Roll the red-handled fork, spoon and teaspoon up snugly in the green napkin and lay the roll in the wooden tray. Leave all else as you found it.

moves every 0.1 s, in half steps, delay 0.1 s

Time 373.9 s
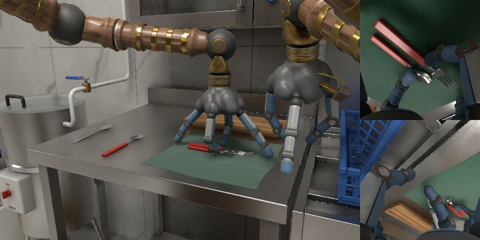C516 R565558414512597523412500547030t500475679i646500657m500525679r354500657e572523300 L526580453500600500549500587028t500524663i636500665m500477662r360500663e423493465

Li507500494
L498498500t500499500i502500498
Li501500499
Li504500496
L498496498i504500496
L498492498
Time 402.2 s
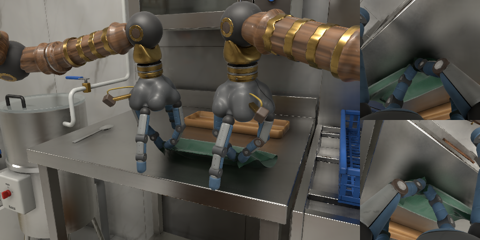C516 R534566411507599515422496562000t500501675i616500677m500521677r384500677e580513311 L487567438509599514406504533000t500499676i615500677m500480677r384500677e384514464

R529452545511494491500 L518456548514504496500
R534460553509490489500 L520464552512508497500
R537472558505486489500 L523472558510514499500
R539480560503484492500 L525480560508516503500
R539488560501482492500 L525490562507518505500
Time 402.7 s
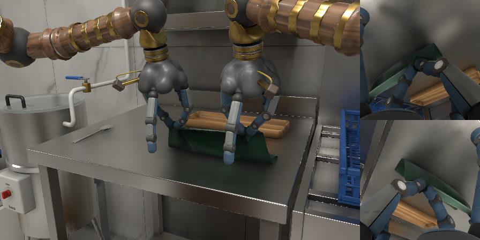C516 R542556425512596524416497555000t500502675i616500677m500521677r384500677e584506320 L494558452514596523409503541000t500499676i615500677m500480677r384500677e387505469

R539498560497482494500 L525498560505518506500
R537508556494484497500 L523506558501516506500e513470513
R536516552492484497500 L520514556497516506500
R532522549492486499500 L518520552495514507500
R529526543492488499500 L515524547495512507500
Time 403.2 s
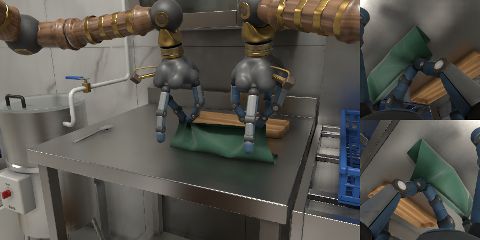C516 R551558440511597521409501541000t500502675i616500677m500521677r384500677e585501330 L501560465512597521416499554000t500499675i615500677m499480678r384500677e391499471

R526530533492492499500 L512528539495510507500
R521532524494494501500 L507530529495508507500
R516532518494496501500 L503532524496506504500
R516532516494498501500 L502530520496504504500
R514530515494498501500 L500528520494502505500
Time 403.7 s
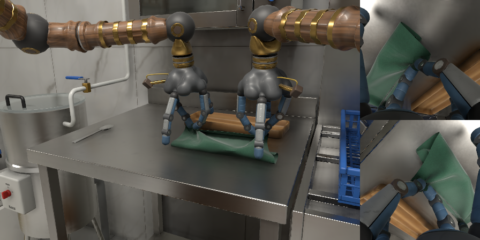C516 R556568449507599514406501534000t500502675i616500677m500521677r384500677e584501340 L506568474509599514421498562000t500499675i615500677m499480678r384500677e396499471

R513526511494498499500 L498524518496502504500
R509514505e498494518 L495514511
Lt500484489
R508496497
hold
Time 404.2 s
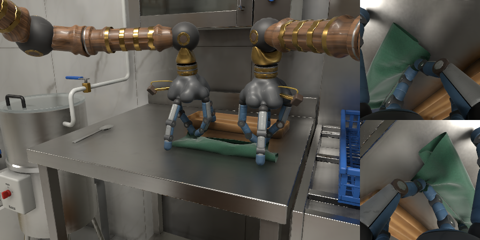C516 R557574452505599511405502532000t500502675i616500677m500521677r384500677e582501344 L508574477506599510422498563000t500499675i615500677m499480678r384500677e398500470

hold
hold
Rt500515489m500471482 Lt500485489i501500500m501530481
R504496498500500498500t500500496i508500496m500484489r492500496 L492498505500500502500t500500496i508500496m501518488r492500496
Rt500471505i520500489m500508498r481500490 Lt500527505i517500491m501492498r481500490
Rt500454504i522500487m500526502r477500486 Lt500544505i522500486m502473501r477500486
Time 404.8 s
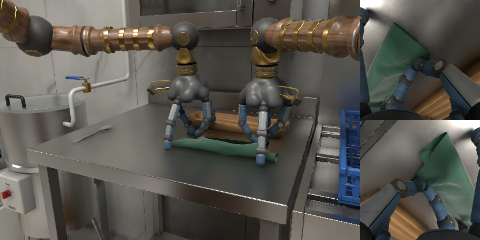C516 R557574452505599511405502532001t500499675i620500675m500519676r380500675e582501344 L508574477506599510422498563000t500500674i620500675m497481677r380500675e398500470

R502496498t500459504i520500487m500532505r480500486 Lt500545504i520500486m502467504r480500486
Rt500480499i513500490r489500491 Lt500525500i515500489m501477503r489500491
Rt500491499m500509501r491500493 Lt500510499r492500493
Li504500497
hold
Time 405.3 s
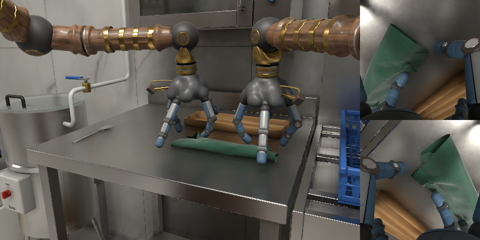C516 R558574452506599511405502532075t500453679i645500659m500548679r356500659e582501344 L507574477506599511422498563077t500548679i646500658m500451679r356500660e398500470

Ri501500499 Lr497500497
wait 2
L496496498
R498496498 Lr496500496
hold
R498496500 L498496498
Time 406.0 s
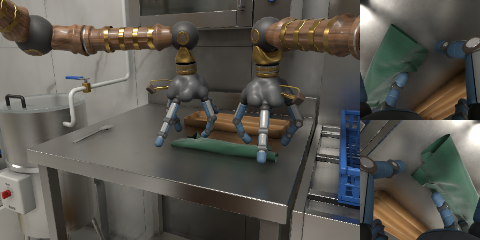C516 R558573452506599511405502532077t500452679i646500658m500548679r356500659e583500344 L507573477506599511422498563078t500548679i646500658m500451679r357500660e398500470

R498492500 L498492498
R498476498 L498482500e505486506
R496462496500504500500 L498470500500502500500
R495464492500522502500 L494466497500512500500
R492476487498540504500 L489470493498524502500
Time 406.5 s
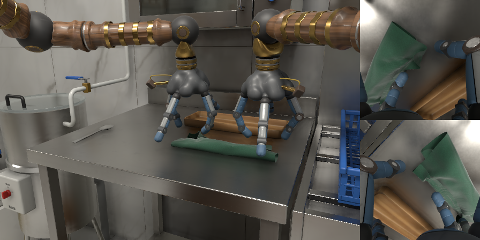C516 R558568451506599511407502536077t500452679i646500658m500548679r356500659e583499344 L507569477506599511423498564078t500548679i646500658m500451679r357500660e398497471

R492486483496552504500 L487482489496536504500
R492494481496558504500e488520503 L485492490496544504500
R492496479498562504500e488524499 L485494488496548504500
R494494479498562504500e486528498 L484494486496550504500
R494496479499560506500e484528500 L484496486496550504500
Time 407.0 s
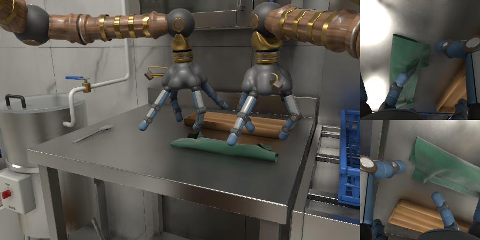C516 R557565446506600506438499579077t500451679i646500657m500548679r356500659e581504342 L504565474505600506454497589078t500548679i646500658m500451679r357500660e396493473

R492496481497560506500 L485496488497550506500
R492496481496560504500e486522502 L485496488497550506500
R492496481496560504500e502500498 L485496488496548504500
R494496481498558504500e512484497 L487494487498544504500
R494494481498552504500e513480494 L487494489498538504500
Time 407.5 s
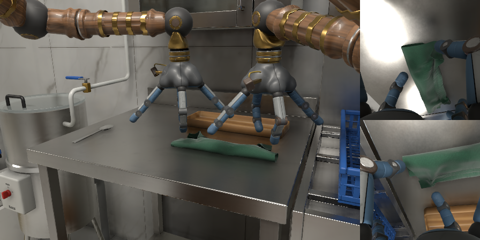C516 R555565441502600501492499600077t500451679i646500657m500548679r355500659e578510340 L500565471502600501501499600078t500548679i646500658m500451679r357500660e395488475

R494496485498540504500e506490497 L489496491498528502500
R495496491498528502500e498502500 L491498493498518502500
R495498494498514502500e496504504 L496498496498510502500
R498498498
hold
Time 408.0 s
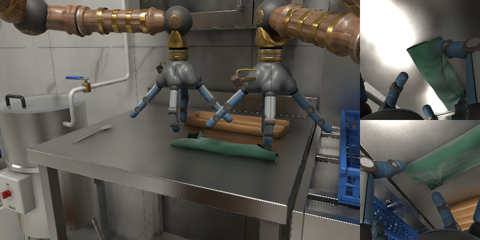C516 R554564438500600500521500598077t500451679i646500657m500548679r355500659e580508338 L498564469499600500521500598078t500548679i646500658m500451679r357500660e395486476

hold
R494516499 L501516494
R492536501 L507536489
R494548501 L509548489e515522490
R496550498 L507550493e513520490
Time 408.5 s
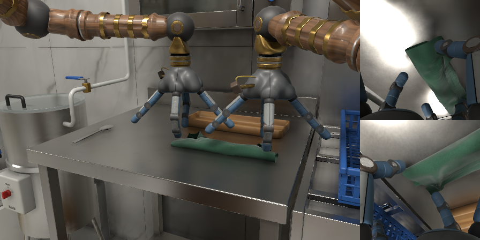C516 R554571438500600499521501598077t500451679i646500657m500548679r355500659e578511338 L500571467499600500521500598078t500548679i646500658m500451679r357500660e397489474

R496542498 L502544496
R498532498 L498532498
R498516498 L496516498
hold
hold
